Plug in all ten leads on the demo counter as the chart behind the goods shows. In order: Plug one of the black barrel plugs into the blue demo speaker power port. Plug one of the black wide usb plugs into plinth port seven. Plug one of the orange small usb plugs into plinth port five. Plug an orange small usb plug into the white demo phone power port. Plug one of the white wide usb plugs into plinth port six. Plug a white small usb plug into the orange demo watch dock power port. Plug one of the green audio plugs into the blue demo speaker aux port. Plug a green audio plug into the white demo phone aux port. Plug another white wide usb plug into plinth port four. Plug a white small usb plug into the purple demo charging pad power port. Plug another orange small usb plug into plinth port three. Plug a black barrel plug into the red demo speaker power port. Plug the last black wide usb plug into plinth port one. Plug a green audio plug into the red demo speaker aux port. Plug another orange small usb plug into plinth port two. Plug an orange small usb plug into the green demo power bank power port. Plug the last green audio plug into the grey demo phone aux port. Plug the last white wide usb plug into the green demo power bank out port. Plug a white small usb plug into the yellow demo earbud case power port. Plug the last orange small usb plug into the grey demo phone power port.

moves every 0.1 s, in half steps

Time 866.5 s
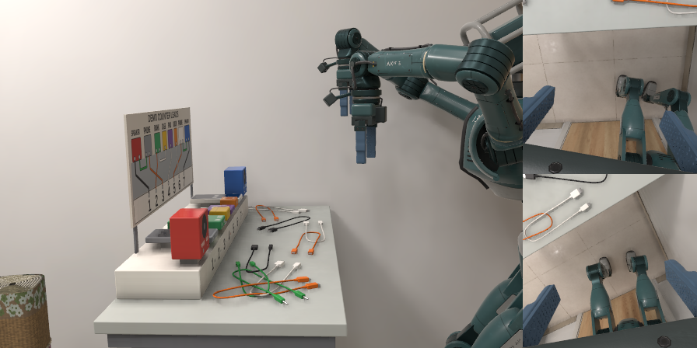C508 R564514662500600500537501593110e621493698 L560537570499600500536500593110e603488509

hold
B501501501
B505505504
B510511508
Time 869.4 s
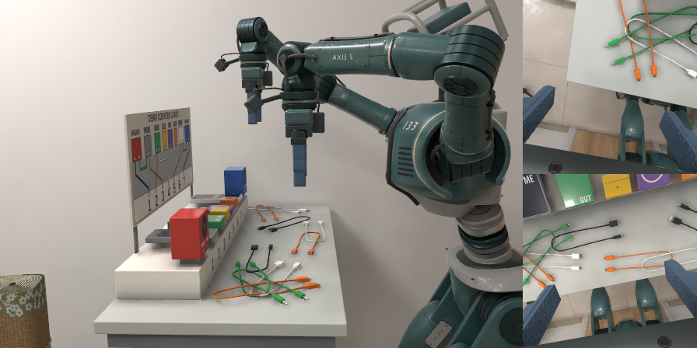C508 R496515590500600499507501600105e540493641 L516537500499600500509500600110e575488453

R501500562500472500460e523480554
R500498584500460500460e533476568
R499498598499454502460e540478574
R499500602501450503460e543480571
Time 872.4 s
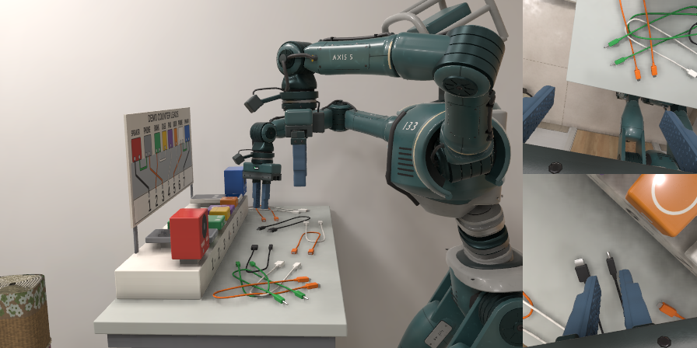C508 R497581644492599490425501566021e562518692 L516537500499600500509500600110e575488453

R502558505490496510500e516526516
R501550503493498505500
R499540502
R500526500
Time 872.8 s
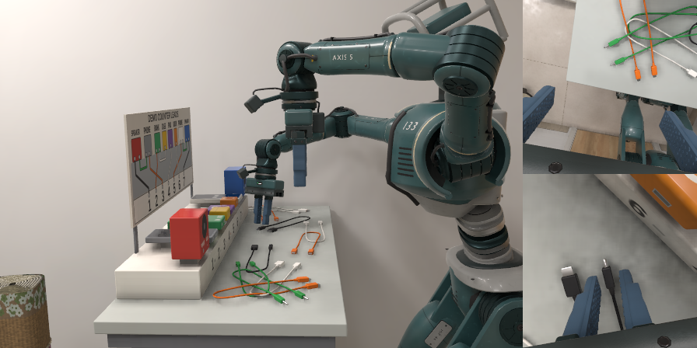C508 R497592645488598485423501564021e565523694 L516537500499600500509500600110e575489453

R501516498
R500506500
hold
R500500500
hold
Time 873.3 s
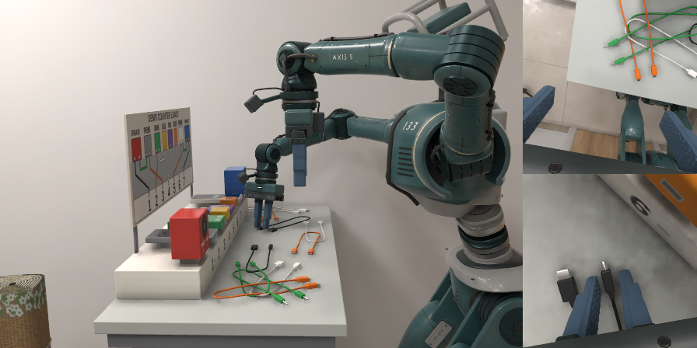C508 R497594645488598485424501564021e564523694 L516537500499600500509500600110e575489453

R500500500500500500479
hold
hold
hold
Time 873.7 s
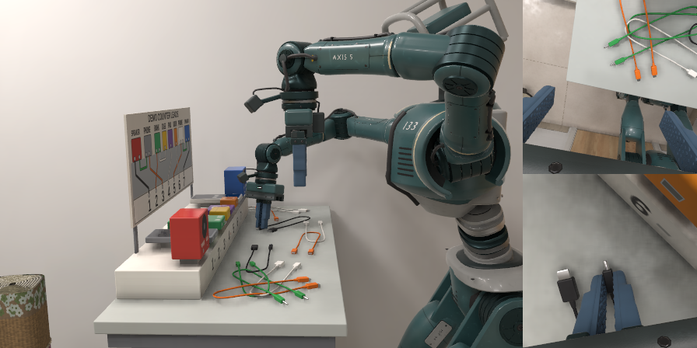C508 R497594645488598485423501564009e564524694 L516537500499600500509500600110e575489453

hold
hold
R500484500500504500500
R499464502500512500500
R499436506500524500500
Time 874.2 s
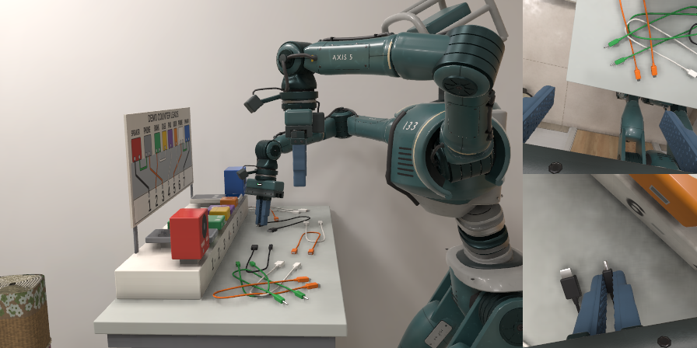C508 R497591645487598485426500568009e565522694 L516537500499600500509500600110e575489453

R498416517500534500500
R494416545500546500500e527464510
R492434573500554500500
R491464595500554500500
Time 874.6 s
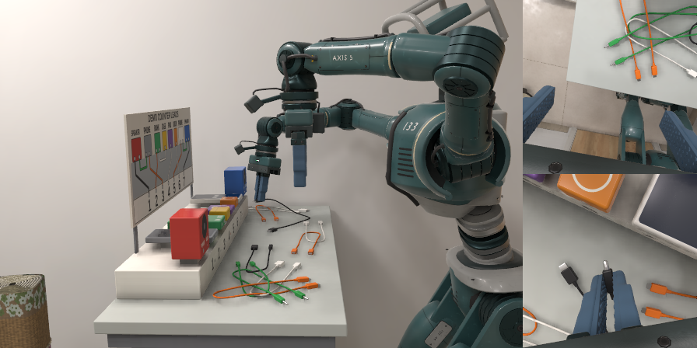C508 R496574655483598490452501588009e571516697 L516537500499600500509500600110e575489453

R489490608501550498500
R487504611501548498500
R488506610502546501500
R491506600502542501500e514502508
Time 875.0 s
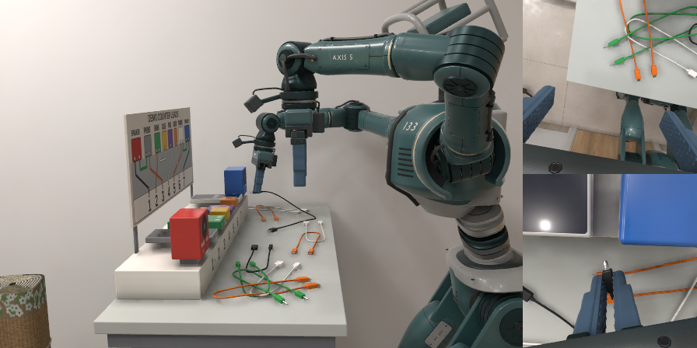C508 R494573679481598497488501599009e577518700 L516537500499600500509500600110e575489453

R493504585500536500500e507500504
R494502561500526500500e504500502
R499504536502516501500
R499500515
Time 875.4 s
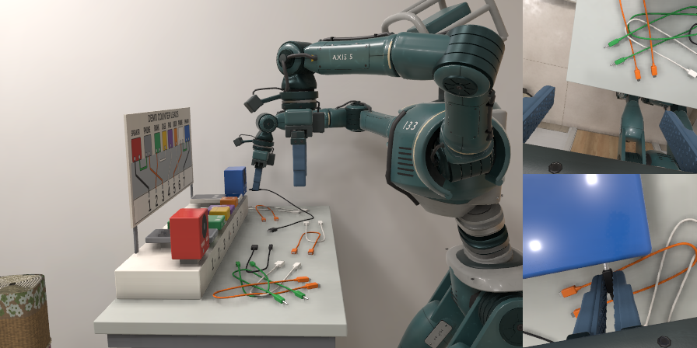C508 R493574692480598501508501600009e578518701 L516537500499600500509500600110e575488453

R500500504
hold
hold
R497500501
R495500504
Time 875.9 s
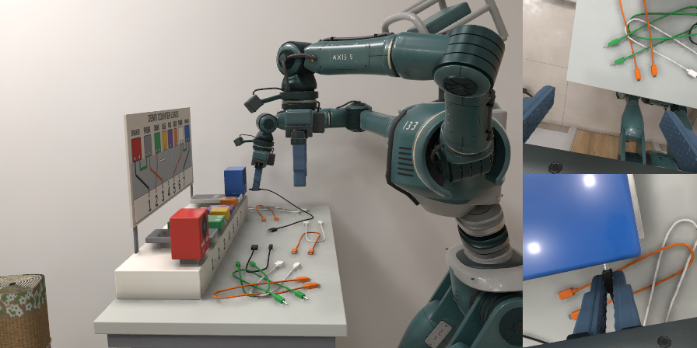C508 R493574693480598501509501600009e578518701 L516537500499600500509500600110e575488453

R494500503
R494500503500502500500
R493500505
R491500504
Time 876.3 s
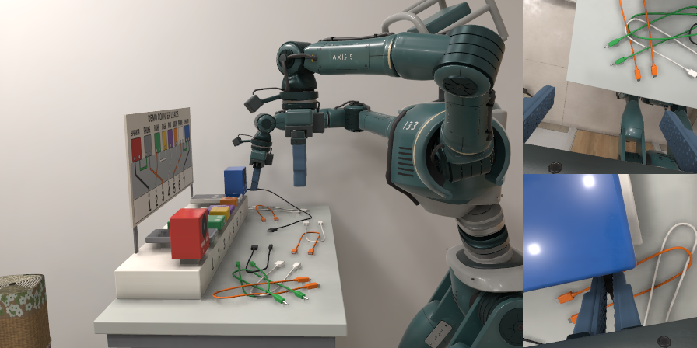C508 R491574694480598501510501599009e577518700 L516537500499600500509500600110e575488453

R488500500
R488500500
R488500500
R486500501
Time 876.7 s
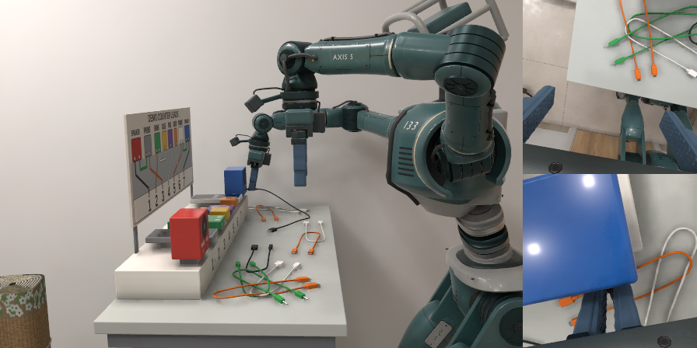C508 R490574694481598501510501600009e574518699 L517537500499600500509500600110e575488453

R484500500
R483500502
R480502503501500503500
R480500503
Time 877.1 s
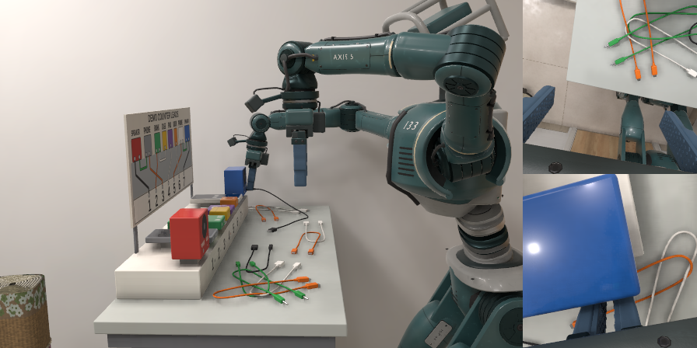C508 R488574695482598501510501600009e572518698 L517537500499600500509500600110e575488453

R497502501500500500500
R497502501501500503500
hold
R497502501501500503500
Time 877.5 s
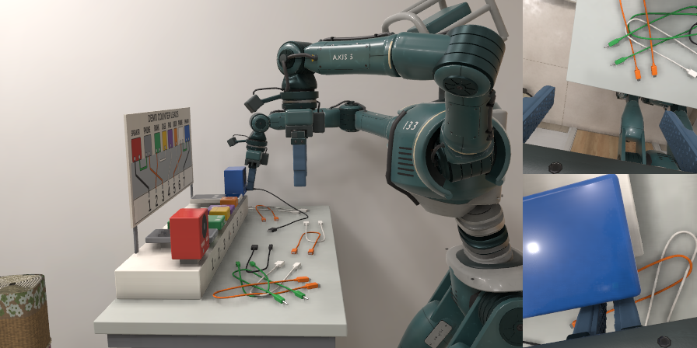C508 R488574695482598501510500600009e572518698 L517537500499600500509500600110e575488453

hold
hold
R500500500501500503500
hold
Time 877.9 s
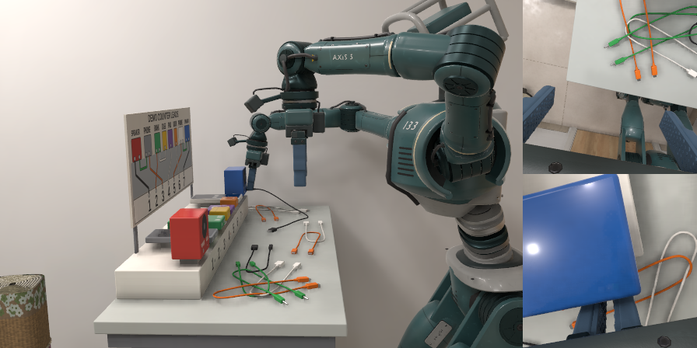C508 R488574695481598502510500600009e573518698 L516537500499600500509500600110e575488453

R502500501
hold
hold
R502500501500500500515
R502500501500500500511
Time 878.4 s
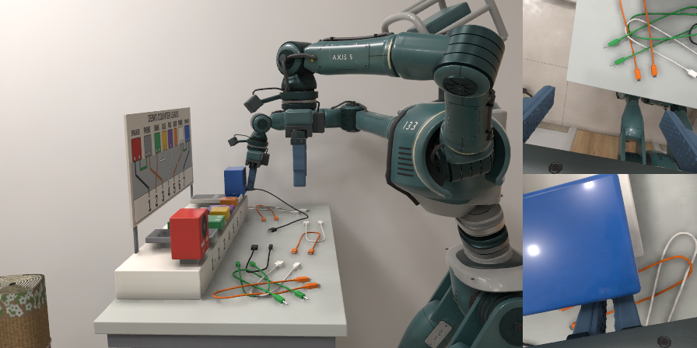C508 R488574695480598502510500600009e574518699 L516537500499600500509500600110e575488453

hold
hold
R501496498
R503486499
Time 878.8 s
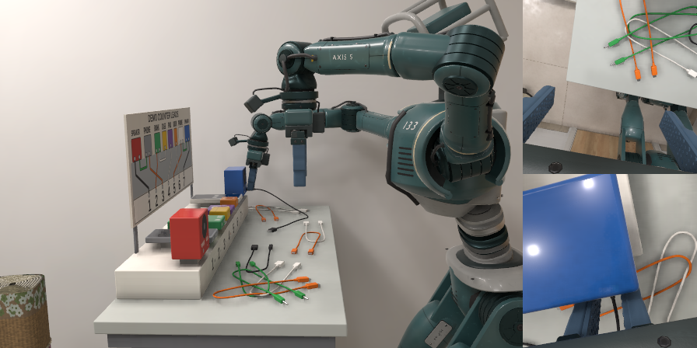C508 R489574695481598502510500600020e574518699 L516537500499600500509500600110e575488453

R507474495500498500500
R515462485499494497500
R521464461500482496500
R526478427498466495500
